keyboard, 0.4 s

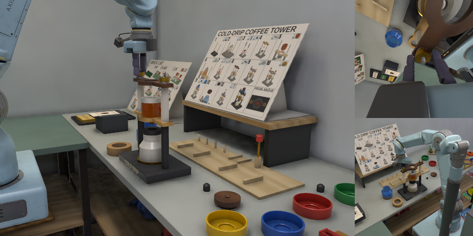R -107 64 981, 0 100 0, -34 0 -94, 34. Camera 1146, 0 21 98, 100 0 0

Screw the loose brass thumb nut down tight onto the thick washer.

> a12 s2 q45
